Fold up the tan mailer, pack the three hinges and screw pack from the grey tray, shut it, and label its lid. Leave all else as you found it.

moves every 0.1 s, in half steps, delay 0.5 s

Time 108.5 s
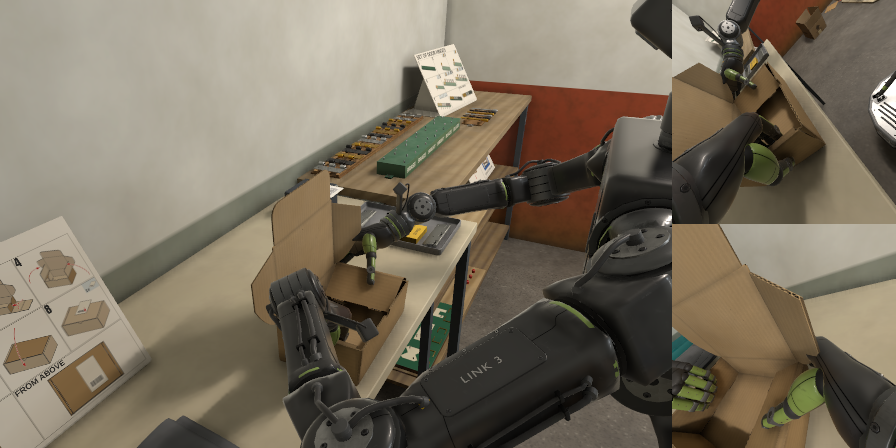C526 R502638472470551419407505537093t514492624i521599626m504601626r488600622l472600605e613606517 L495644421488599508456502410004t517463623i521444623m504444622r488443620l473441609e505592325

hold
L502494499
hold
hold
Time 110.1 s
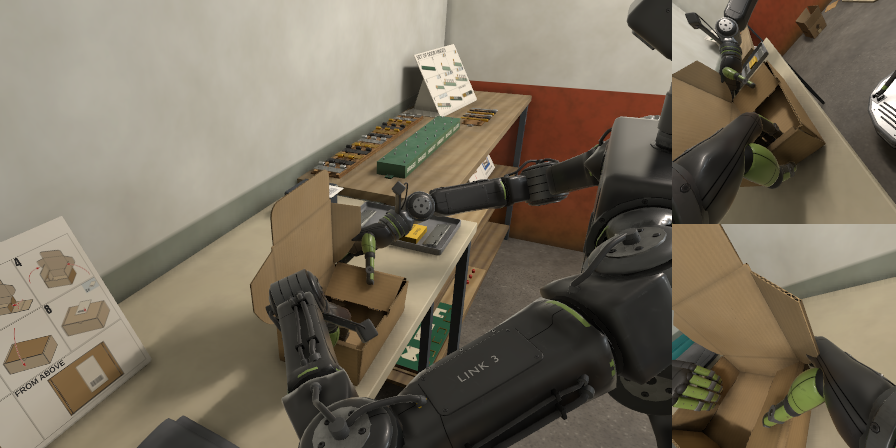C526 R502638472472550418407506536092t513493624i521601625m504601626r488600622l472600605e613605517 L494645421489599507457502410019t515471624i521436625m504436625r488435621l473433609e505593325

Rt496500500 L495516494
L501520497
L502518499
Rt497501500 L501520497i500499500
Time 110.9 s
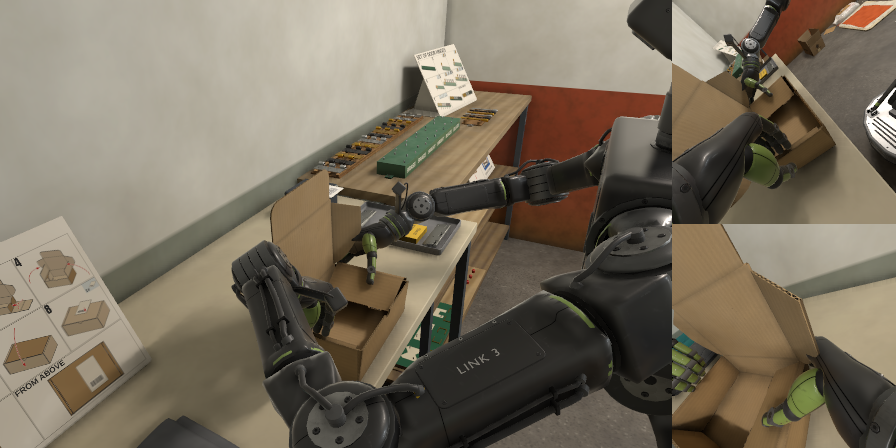C526 R502638472472551419407506536092t514494624i521601625m504601626r488600622l472600605e613605517 L490632419500600509454508412021t515472624i521436625m504436624r488434621l473432610e504589326

Li500496501m499495505
R500496504t499509501i500490501m500492500r500492500l500494503
R499486525t500510500i500486501m500489500r500488500l500491504 L499518494m500493505
R503480552t499509499m500489499r500489500l500491504 L499514494i500501500m500492506
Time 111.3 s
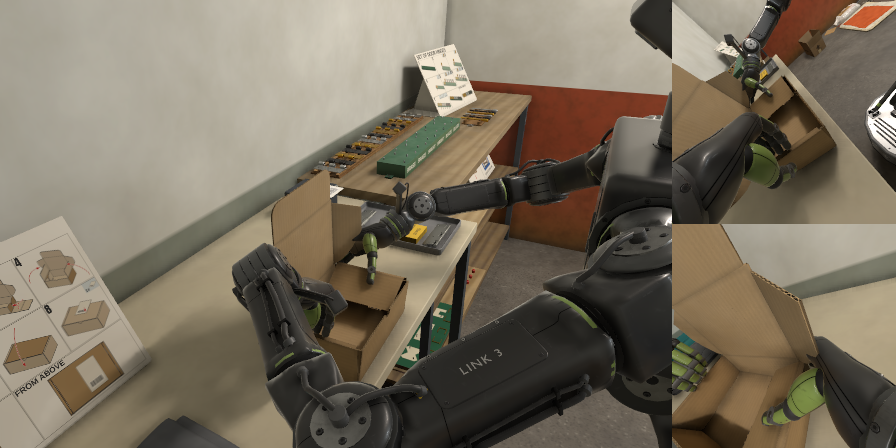C526 R502638472472551419407506536091t515494624i521601625m504601626r488600622l472600605e613606517 L490632420500600510454509412020t515472624i521437625m504437623r488434621l473432610e504589326

R514484573t498507499i500497500m500495500r500496500l500496502 Lm500492506
R528496584t497503500i500498500m500496500r500497500l500497501 Lm499492506
R534502590i499500500m500499500 Lm499491505
R535500585504496503500t499516500i499493500m500496500 Li500501500
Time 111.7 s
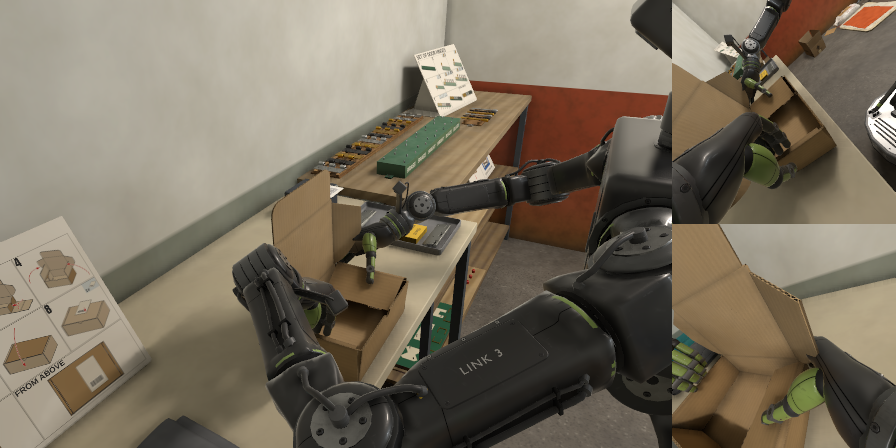C526 R502638473472551419407506536083t516497625i521595626m504596626r488596622l472597606e613606517 L490632420500600510453509412021t515472624i521433626m504438623r488434621l473432610e504589326

R536492569514486511500t501527497i499487499m500493499 Lm499490505
R538488550526476516500t500498499i500501499m500499500l500502499
R537484529535468521500t499489500m500502500l500501499 Lm499489505
R534482514540462523500e506486508
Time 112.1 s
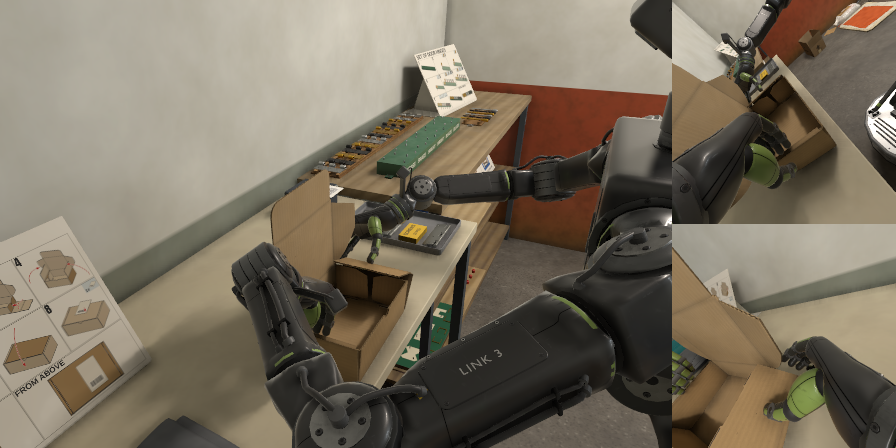C526 R505635487472551419407505536069t517504624i521588626m504588625r488588622l473589609e618604518 L490632420500600510454509412021t515472624i521434626m504437625r488434621l473432610e504589326

R535482507540460523500m500502500e509482509 Lm499488505
R534482505539462525500l499502499
R531486500537462529500
R530492497530462534500l499502499 Lm499488505
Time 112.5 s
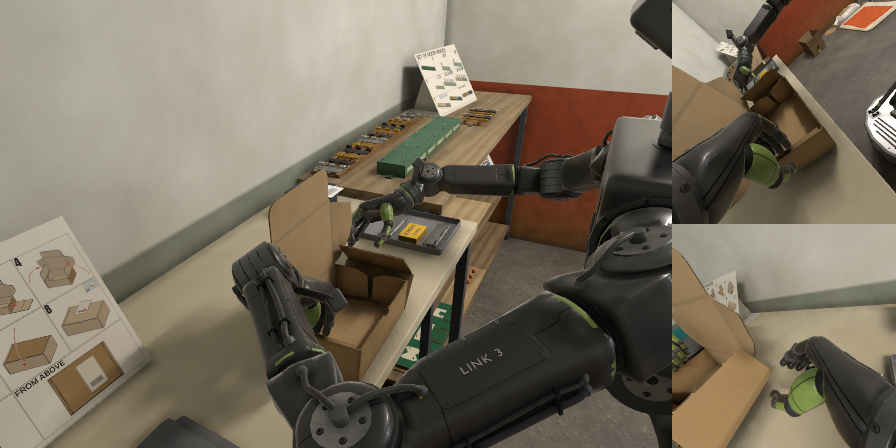C526 R515635503477560423403493524051t516517624i520582625m504584625r488587622l473587610e622604519 L490632420500600510454509412021t515472624i521435626m504437625r488434621l473432610e504589326

R526498489522464540500l499505499 Lm499487505
R520504481516464546500
R516506479513466549500
R515508477511466548500l499503499 Lm499487505
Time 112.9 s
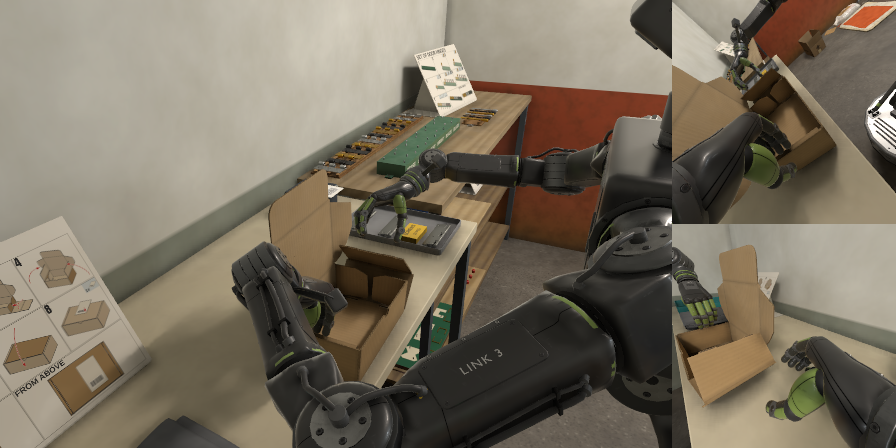C526 R522632506484577438404472490064t515508624i521586625m504586625r488587622l474584610e624601520 L490632419500600510454509412021t515472624i521435626m504436625r488434621l473432610e504589326

R516508479510466547500 Lm499486505
R513508480508470543500l500501500
R510506484506476535500e486514489
R507504488505482524500
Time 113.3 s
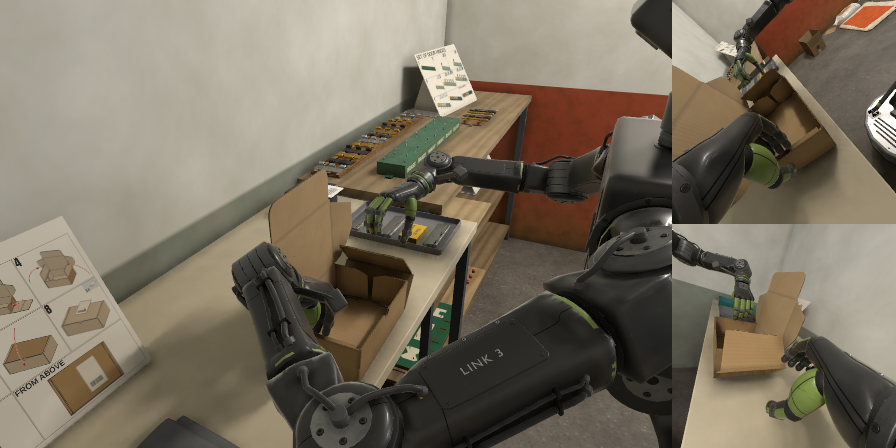C526 R527632503474580445424448460064t515508624i521586625m504586625r488587622l473588610e626605518 L490631419500600510454509412021t515472624i521435626m504436625r488434621l473432610e504589326

hold
R501500497 Lm499486504
R500500500500500500500
hold
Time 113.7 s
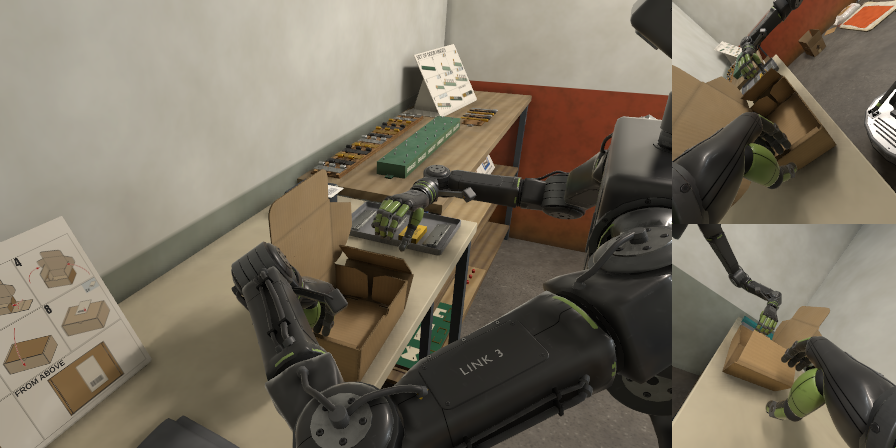C526 R530633499461572443456431442064t515508624i521586625m504586625r488587622l473588609e624612513 L490631419500600510454509412022t515472624i521435626m504435625r488434621l473432610e504589326

hold
Lm498486505
Li500500499
R498500501
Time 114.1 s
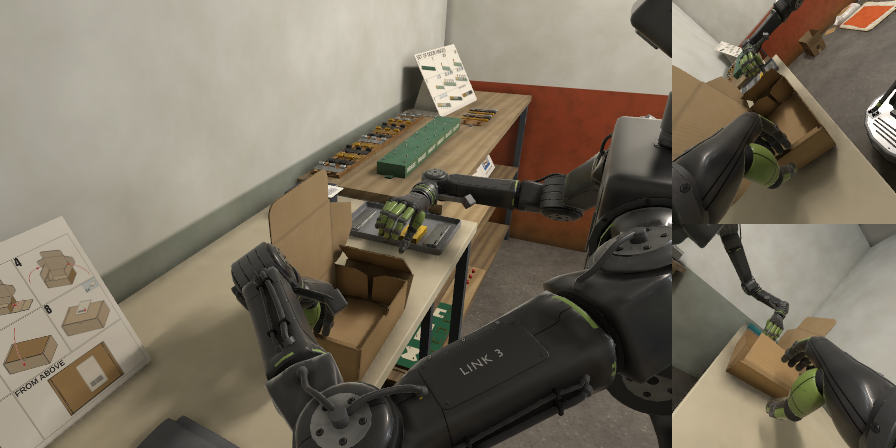C526 R531633498459570442465429439064t515508624i521586625m504586625r488587622l473589609e623613513 L490632419500600510454508412022t515472624i521435626m504435625r488434621l473432610e504589326

hold
Lm499486505
R500500500
Li500500501
Rt500502500i500496500m500498500r500498500l500499500
R493500481502500499500t500505500i500494500m500495500r500495500l500496500 Lm499485506
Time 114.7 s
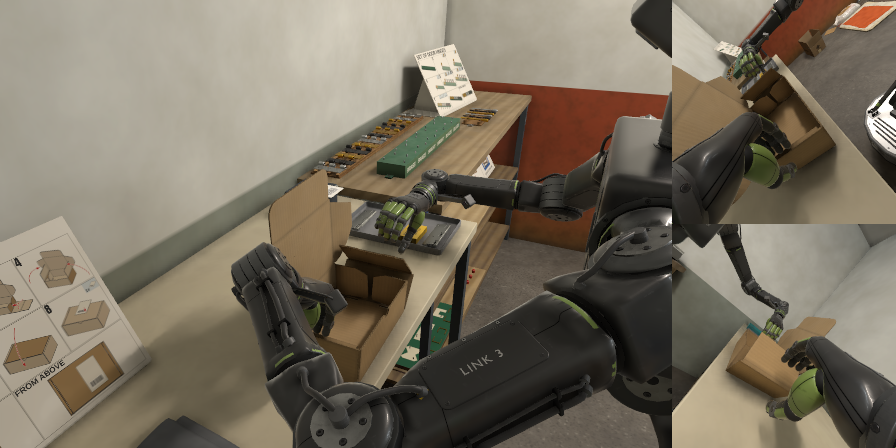C526 R531634498459570442465429439064t515508624i521586625m504586625r488587622l473589609e623613513 L490632419500600509454508412022t515472624i521435625m504435625r488434621l473432610e504589326

R481502458503500501500i500494500
R475504441503500501500t500504500i500494500m500495500r500495500l499496500
R473504437503500501500t500504500i500495500m500495500r500495500l499496500
R475502441503502501500t500504500i500496500m500495500r500495500l500496500
R475502441503502501500t500504500i500496500m500495500r500495500l500496500 Li500500499
R474504439503500501500t500504500i500496500m500495500r500495500l500496500e488510490
R475504441503500501500t500504500i501496500m500495500r500495500l500496500
